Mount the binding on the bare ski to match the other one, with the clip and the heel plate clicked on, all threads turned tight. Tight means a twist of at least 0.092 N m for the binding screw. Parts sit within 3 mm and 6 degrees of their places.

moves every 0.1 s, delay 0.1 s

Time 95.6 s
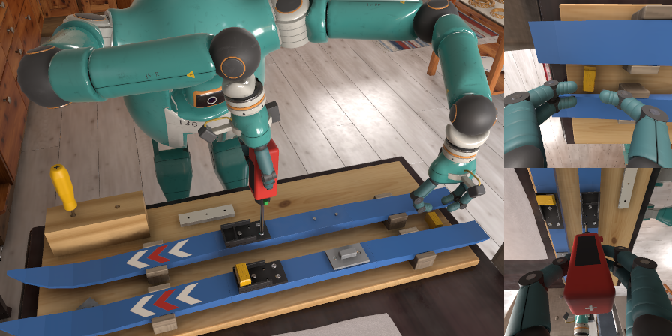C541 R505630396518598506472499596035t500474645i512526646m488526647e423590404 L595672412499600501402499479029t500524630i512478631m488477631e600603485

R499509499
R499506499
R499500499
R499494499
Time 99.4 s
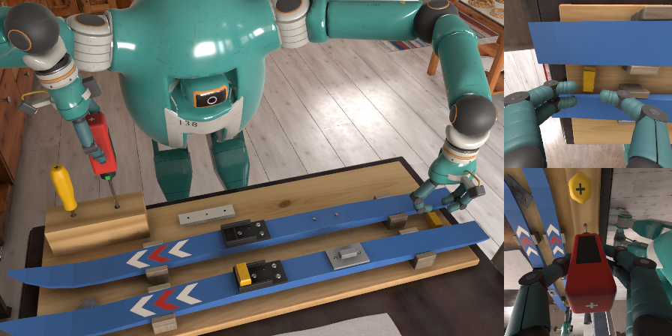C541 R431627409518598506473498596035t500474645i512526647m488526647e353589430 L595673412499600501402499479029t500524630i512478631m488477631e600603485

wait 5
R500511501
R500524501e496502504
R499531501
R499525500
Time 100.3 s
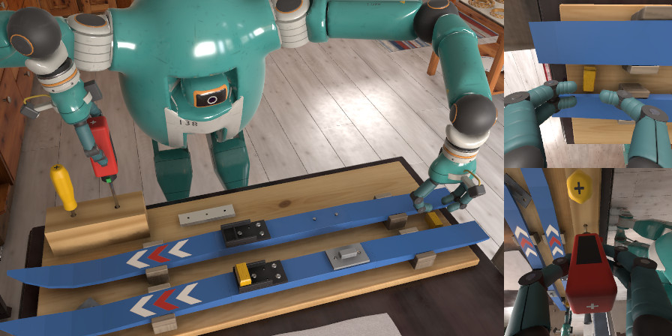C541 R431629410518598506473499596035t500474645i512526647m488526647e352589431 L595672412499600501402499479029t500524630i512478631m488477631e600603485

R499516500501500500500
R500509501
R500504501
hold
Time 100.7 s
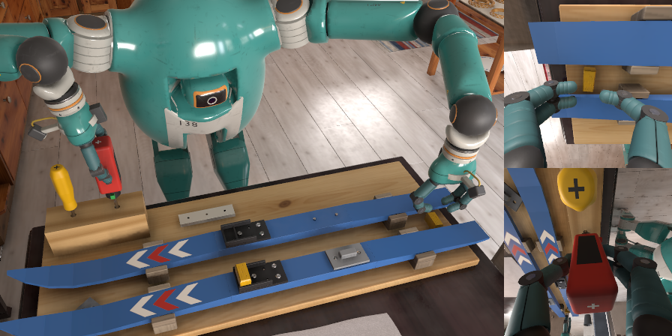C541 R431640409518598507473498596035t500474645i512526647m488526647e351591431 L595673412499600501402499479029t500524630i512478631m488477631e600603485

hold
hold
R500500501t500519494i500484496m500484496
Rt500501500i500499500m500499500
Rt500499500i500501500m500501500
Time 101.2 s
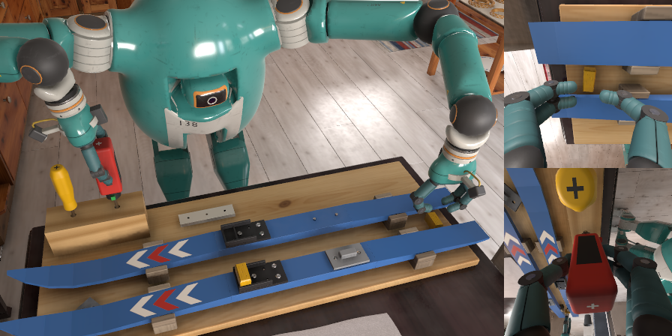C541 R431640409518598507473498596036t500473645i512526647m488527647e351591431 L595673412499600501402499479029t500524630i512478631m488477631e600603485

Rt500498500i500503500m500503500
Rt500498500i500504500m500504500
Rt500493500i500508500m500508500
R500500500t500488500i500510500m500510500
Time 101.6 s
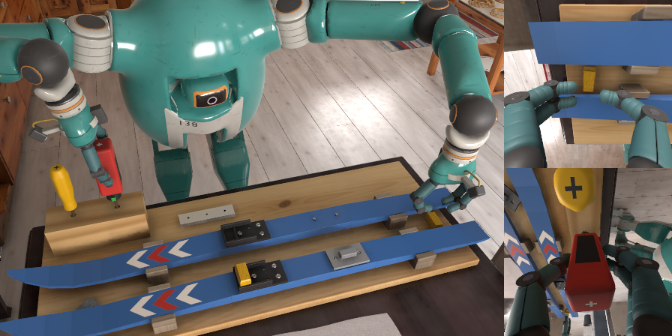C541 R431640409517598507473498596044t500469645i512530647m488530647e351591431 L595673412499600501402499479029t500524630i512478631m488477631e600603485

Rt500491500
Rt500496500
hold
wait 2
R500483500t500492500i500508499m500508499
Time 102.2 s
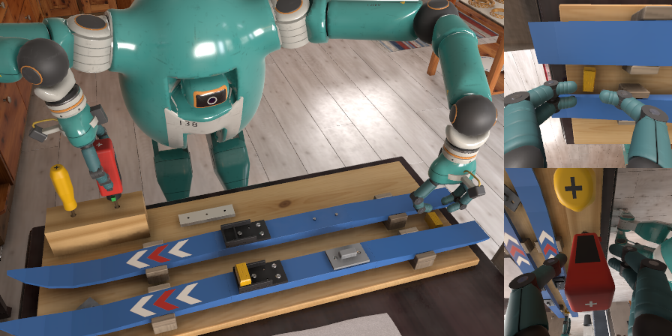C541 R431640409517598507473498596062t500460645i512539647m488539647e351591431 L595673412499600501402499479029t500524630i512478631m488477631e600603485

R500465499t500491500i500509499m500509499
R501456499i500508500
R501452499i500504500m500504500
R500450499500501500500e509486496
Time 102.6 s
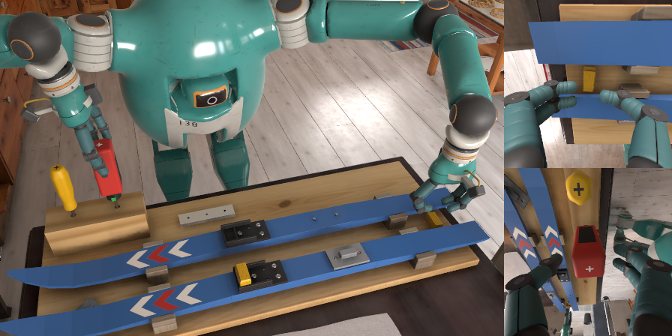C541 R431628409518598507473498596077t500452645i512546646m488546646e353589430 L595673412499600501402499479029t500524630i512478631m488477631e600603485

R501453497501503500500t500497500i500503500m500504500
R503474487503513500500t500488500i500511500m500511500
R504496476506523500500t500484500i500519500m500519500
R504513471508528500500t500480501i500518501m500518501
